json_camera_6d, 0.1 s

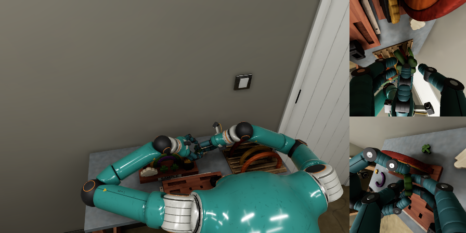R 112 147 1176, -74 38 56, 64 12 76, 7, tips 0 -12 145, 12 12 146, -12 12 146. L 102 145 1171, 64 15 75, -23 -90 38, 40, tips 0 28 146, 12 -28 147, -12 -29 146. Base. Camera 1016, -1 -78 -63
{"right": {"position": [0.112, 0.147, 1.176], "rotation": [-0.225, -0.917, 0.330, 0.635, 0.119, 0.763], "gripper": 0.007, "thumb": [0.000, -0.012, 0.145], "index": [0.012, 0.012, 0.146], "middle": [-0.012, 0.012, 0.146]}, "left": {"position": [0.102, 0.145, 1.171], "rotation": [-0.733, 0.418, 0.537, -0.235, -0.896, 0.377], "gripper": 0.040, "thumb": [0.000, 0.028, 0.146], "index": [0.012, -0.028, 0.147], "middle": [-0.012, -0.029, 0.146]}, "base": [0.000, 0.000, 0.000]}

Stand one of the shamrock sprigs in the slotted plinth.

{"right": {"position": [0.112, 0.147, 1.176], "rotation": [-0.225, -0.917, 0.330, 0.635, 0.119, 0.763], "gripper": 0.000, "thumb": [0.000, 0.019, 0.126], "index": [0.012, -0.014, 0.133], "middle": [-0.012, -0.012, 0.133]}, "left": {"position": [0.102, 0.145, 1.170], "rotation": [-0.733, 0.418, 0.537, -0.234, -0.896, 0.377], "gripper": 0.052, "thumb": [0.000, 0.035, 0.146], "index": [0.012, -0.035, 0.147], "middle": [-0.012, -0.034, 0.146]}, "base": [0.000, 0.000, 0.000]}
